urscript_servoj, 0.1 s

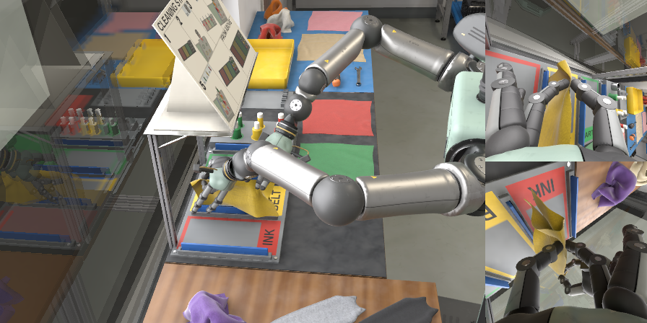R joints 110 16 -106 95 -35 3 85, 604 152 157, 31 63 -72, -13 77 62, 0, tips 0 -13 145, 23 89 139, 0 4 147, -23 90 139. L joints 109 43 -115 94 -32 -10 -106, 761 168 145, 71 -33 -63, 15 -80 58, 0, tips 0 16 146, 23 -87 141, 0 -2 147, -23 -78 145. Torso joints 604. Base. Camera 195 1290 1097, 30 -76 -58, -94 -33 -7
servoj([1.9149, 0.2780, -1.8511, 1.6532, -0.6155, 0.0544, 1.4814]) # right
rq_move(255) # right
set_thumb([0.000, -0.013, 0.145]) # right
set_index([0.023, 0.089, 0.139]) # right
set_middle([0.000, 0.004, 0.147]) # right
set_ring([-0.023, 0.090, 0.139]) # right
servoj([1.9077, 0.7571, -2.0024, 1.6341, -0.5533, -0.1663, -1.8490]) # left
rq_move(255) # left
set_thumb([0.000, 0.016, 0.146]) # left
set_index([0.023, -0.087, 0.141]) # left
set_middle([0.000, -0.002, 0.147]) # left
set_ring([-0.023, -0.078, 0.145]) # left
set_torso([0.604])
set_base([0.000, 0.000, 0.0000])

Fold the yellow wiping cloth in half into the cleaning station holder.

servoj([1.8917, 0.2492, -1.8473, 1.6325, -0.6091, 0.0400, 1.4794]) # right
set_thumb([0.000, -0.009, 0.144]) # right
set_index([0.023, 0.088, 0.140]) # right
set_middle([0.000, -0.002, 0.144]) # right
set_ring([-0.023, 0.094, 0.136]) # right
servoj([1.8994, 0.7837, -2.0006, 1.6364, -0.5324, -0.1453, -1.8654]) # left
rq_move(254) # left
set_thumb([0.000, 0.005, 0.142]) # left
set_index([0.023, -0.088, 0.140]) # left
set_middle([0.000, 0.012, 0.140]) # left
set_ring([-0.023, -0.077, 0.146]) # left
set_base([0.000, 0.000, 0.0001])
